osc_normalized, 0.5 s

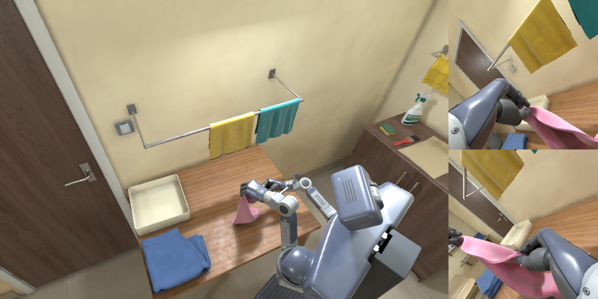R 461 -98 984, 10 98 -18, 99 -11 0, 0, tips 17 42 125, 21 54 127, 4 50 127, -13 47 121, -28 49 109. L 465 28 1128, 59 7 -81, -80 -10 -59, 1, tips 16 -38 124, 22 -53 126, 4 -54 126, -12 -47 122, -28 -49 109. Base. Camera 9 609 2159, 50 -48 -72, -69 -72 0

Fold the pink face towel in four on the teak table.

[-0.003, 0.083, 0.027, 0.000, 0.000, 0.000, 1.00, 0.000, 0.000, 0.000, 0.000, 0.000, 0.000, 0.000, 0.000, 0.000, 0.000, 0.000, 0.000, 0.000, 0.000, 0.000, 0.000, 0.000, 0.000, 0.000, 0.000, 0.000, 1.00, 0.000, 0.000, 0.000, 0.000, 0.000, 0.000, 0.000, 0.000, 0.000, 0.000, 0.000, 0.000, 0.000, 0.000, 0.000, 0.000, 0.000, 0.000]
